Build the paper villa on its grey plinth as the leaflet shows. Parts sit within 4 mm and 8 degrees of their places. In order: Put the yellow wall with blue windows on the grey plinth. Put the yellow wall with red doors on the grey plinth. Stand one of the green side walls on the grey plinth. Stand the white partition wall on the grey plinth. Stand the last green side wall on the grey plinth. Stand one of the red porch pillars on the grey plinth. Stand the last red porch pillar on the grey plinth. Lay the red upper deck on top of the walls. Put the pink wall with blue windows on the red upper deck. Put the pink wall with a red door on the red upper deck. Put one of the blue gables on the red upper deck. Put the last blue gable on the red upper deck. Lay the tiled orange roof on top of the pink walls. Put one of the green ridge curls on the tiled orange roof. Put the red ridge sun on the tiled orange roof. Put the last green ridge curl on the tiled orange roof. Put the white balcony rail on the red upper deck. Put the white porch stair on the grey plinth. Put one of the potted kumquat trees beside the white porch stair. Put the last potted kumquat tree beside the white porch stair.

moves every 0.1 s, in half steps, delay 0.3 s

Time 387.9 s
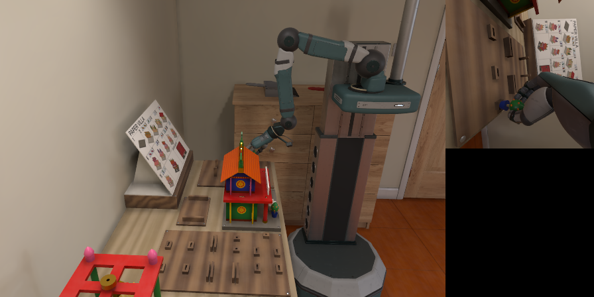C524 R539670612475584548409497459024t515526625i521565626m504564626e571536603

Rt501514496m500496498
Rt501515496i499489497m500492498
Rt501514496
hold
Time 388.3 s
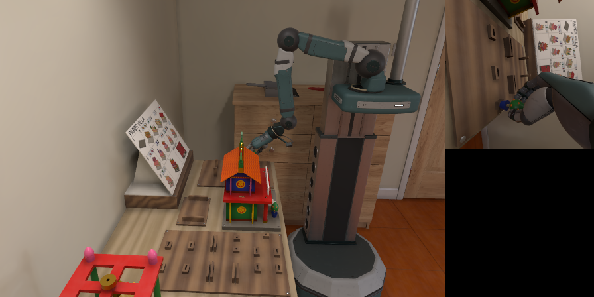C524 R539670612475584548409497459022t515529624i521566625m504566625e571536603

hold
R500490500
R500478500
R501466498
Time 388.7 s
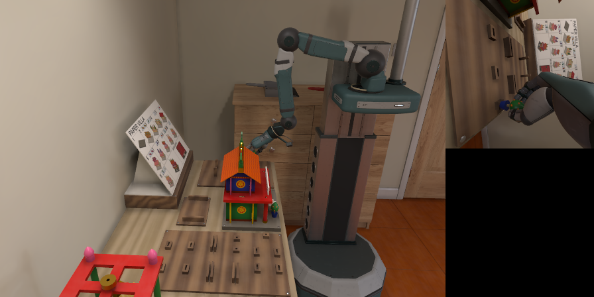C524 R539670612475584548409497459021t515528624i521565625m504564625e571536603

R503456490500498500500
R507450475500494500500
R513450456500488500500
R517458432500484500500
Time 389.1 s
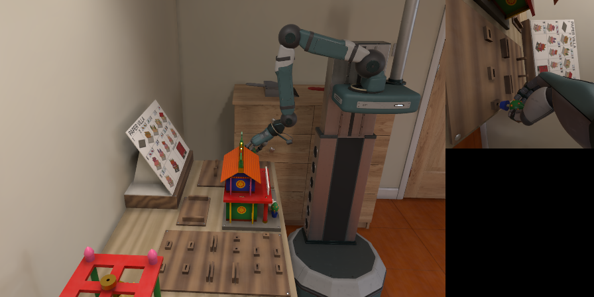C524 R539664612475584548409497459021t515528624i521564625m504564625e573529602

R522466415500478500500
R526478408500476500500
R528488404500474500500
R531496401500472500500
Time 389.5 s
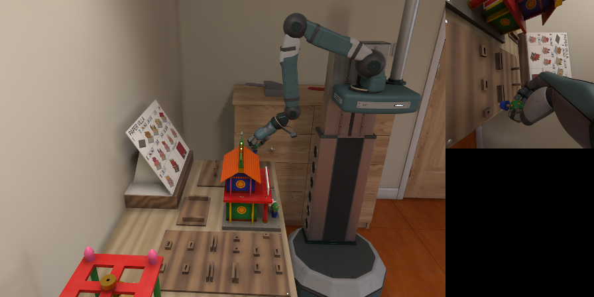C524 R542654600470584545413497450021t515528624i521564625m504564625e576520592

R533500401500472500500
R533504401498472499500
R534508402498472499500
R534512402500472500500
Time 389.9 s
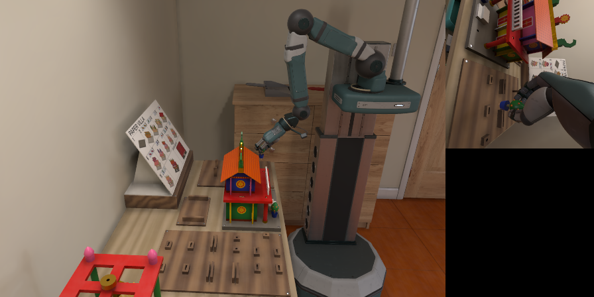C524 R548652579462584539425497434021t515528624i521564625m504564625e577519577

R534514402500470500500
R532518403500472500500
R530522404498472499500t500515496i500491498
R522528409498476499500
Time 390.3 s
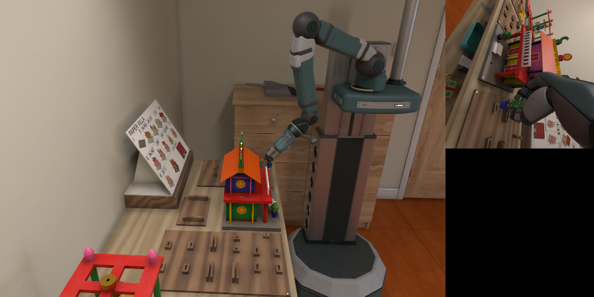C524 R555654558454584530441497419021t515528624i521564625m504564625e579522561

R514530417498478499500
R497530437500486500500
R481526457500492500500
R478520475498498499500
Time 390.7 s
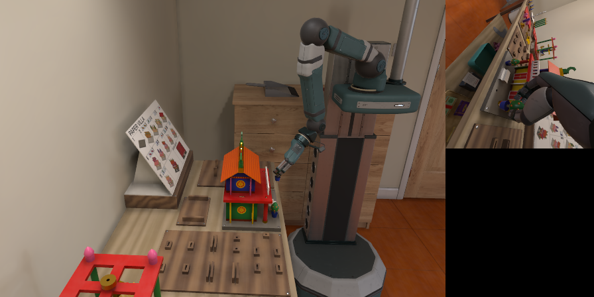C524 R560659539450584521457497410021t515528624i521564625m504564626e583527547

R480512490498502499500
R488506497
hold
hold
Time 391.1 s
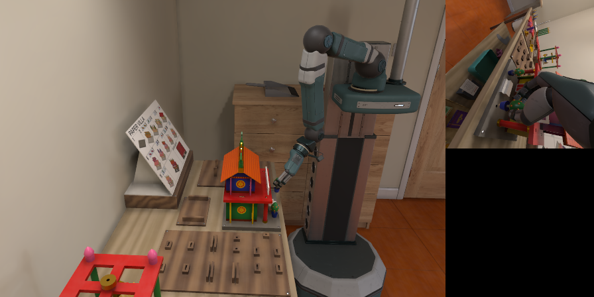C524 R556664531449584518461497408021t515528624i521564625m504564626e583531544

R500498500
R498500501
R489506501501502498500
R483512501502504494500
R485516502499504496500
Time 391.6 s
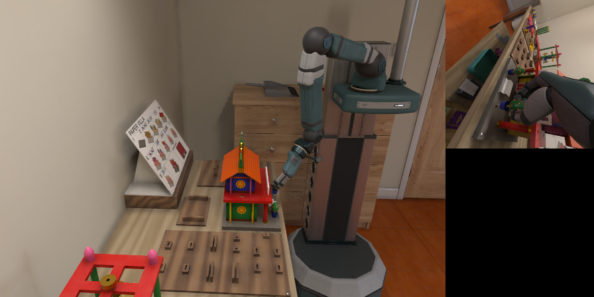C524 R555664530449584518461496408021t515528624i521564625m504564626e583531544

R491516502499504498500
R496516501
R500514500
hold
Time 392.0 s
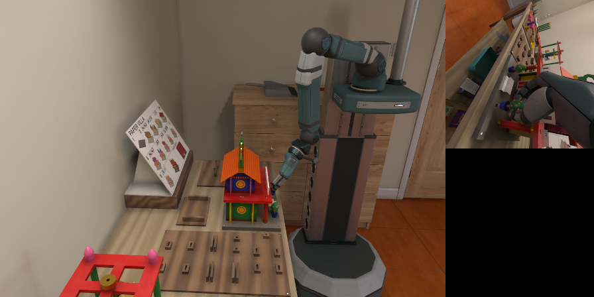C524 R552667531452585520458497409021t515528624i521564625m504564626e582533545

hold
hold
R500506500
R501510498
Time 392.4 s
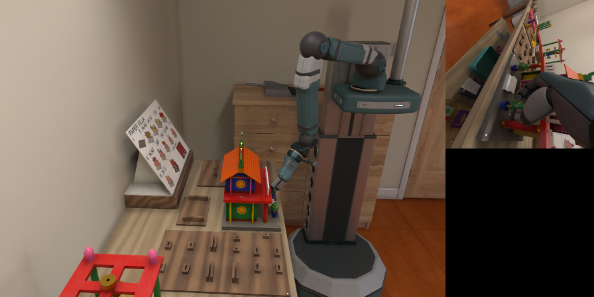C524 R552670531452585520458498409021t515528624i521564625m504564626e581535545

R501508498
hold
hold
Rt501508499i500495499m501497499
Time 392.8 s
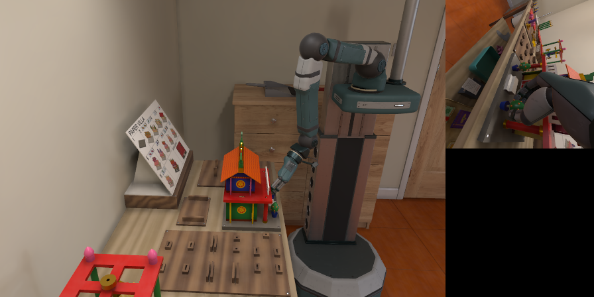C524 R552671531452585520458497409021t514528624i521564625m504565626e581537545

Rt501500500i500499500m500499500
Rt500498500i500502500m500502500
Rt500496500i500504500m500504500
Rt500493500i500509500m500509500
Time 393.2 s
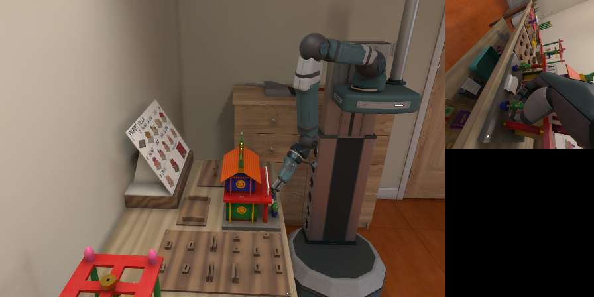C524 R552671531452585520458497409023t514527625i521564626m504565626e581537545

hold
Rt501497500
Ri500501500m500501500
hold
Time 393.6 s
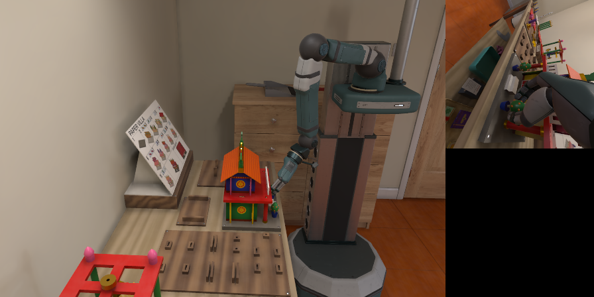C524 R552671531452585520458498409037t514521625i521572626m504573626e581537545

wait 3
R505488497500498500500t500489500i500511500m500511500
R514474496t500478500i500522500m500520500
R521464493499498498500m500519500
R526462491499498498500m500512499
R536464492498494499500
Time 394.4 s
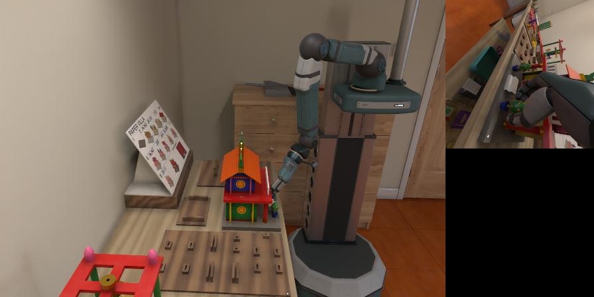C524 R553669530452585520459498409051t515514625i521580626m504580626e582534544

R549468495500492500500
R557470498500490500500
R559472498500490500500
R547478497500492500500
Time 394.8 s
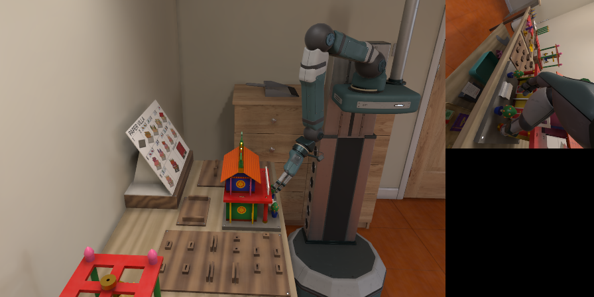C524 R562661528452586517462497407083t515498625i521595626m504596625e587526542

R530486498500494500500
R513494499
R504498499
hold
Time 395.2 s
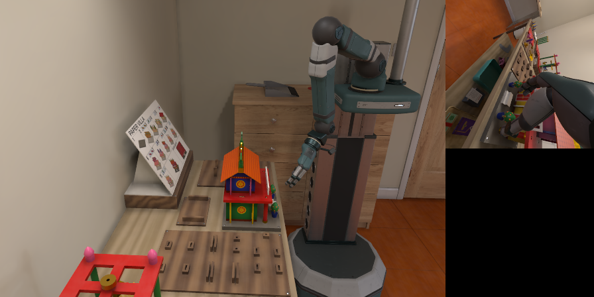C524 R571656528451586514468497405083t515498625i521595626m504596625e591522540

hold
hold
hold
hold
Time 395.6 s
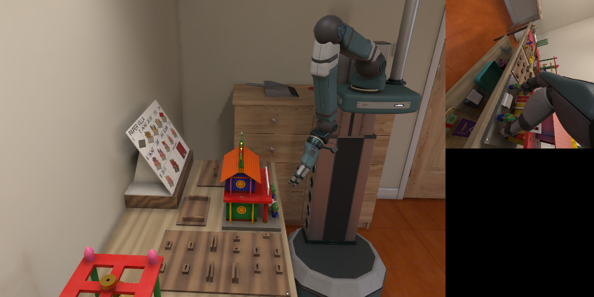C524 R572655528451586514469497405083t515498625i521595626m504596625e591522539

hold
hold
hold
hold
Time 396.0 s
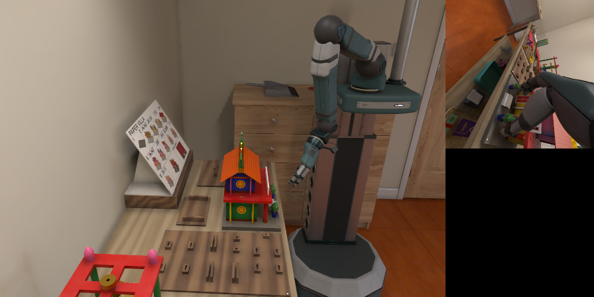C524 R572655528451586514469497405083t515498625i521595626m504596625e591522539

hold
hold
hold
hold
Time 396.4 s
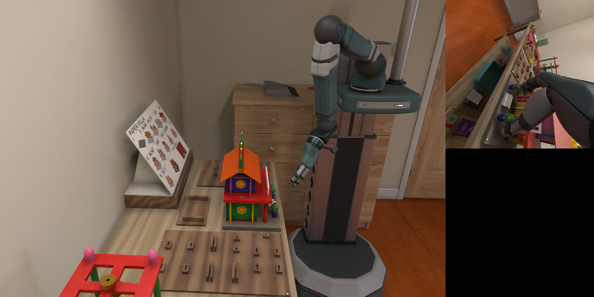C524 R572655528451586514469497405083t515498625i521595626m504596625e591522539

done
